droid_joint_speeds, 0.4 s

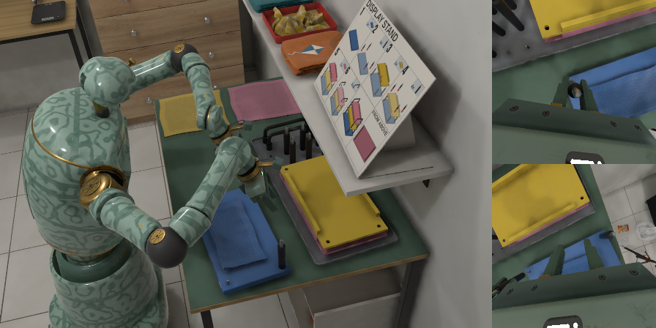R joints 134 64 -94 113 -129 106 -156, 585 -324 196, 42 -6 -91, -15 -99 0, 38. L joints 130 3 -100 96 108 -83 96, 553 -95 125, 39 -18 -90, -42 -91 0, 21. Torso joints 124. Base. Camera 364 -1288 1237, 12 73 -67, 97 -22 -7

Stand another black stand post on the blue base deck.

[0.00, 0.00, 0.00, 0.00, 0.00, 0.00, 0.00, 0.66, -0.02, -0.01, -0.01, 0.00, -0.03, 0.01, 0.00, 1.00, 0.000, 0.000, 0.000, 0.000]
